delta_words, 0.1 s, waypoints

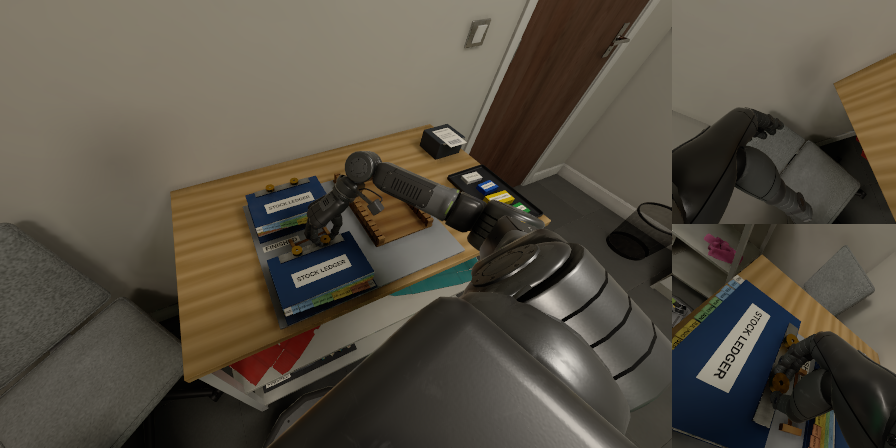R -27 578 432, 1 100 0, -93 0 -38, 19, tips 14 30 124, 23 64 125, 7 63 125, -10 43 56, -22 42 51. L -465 221 235, 0 100 0, 62 0 -79, 96, tips 15 12 123, 21 -106 124, 4 -106 125, -13 -107 122, -28 -104 102. Base. Head -38 50. Camera 663, 0 77 64, 100 0 0

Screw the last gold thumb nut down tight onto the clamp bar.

R right 1 down 2 cw 28 close 15t503521493i498488496m499490497r500499500l500500500 L away 1 B500500500 E503498
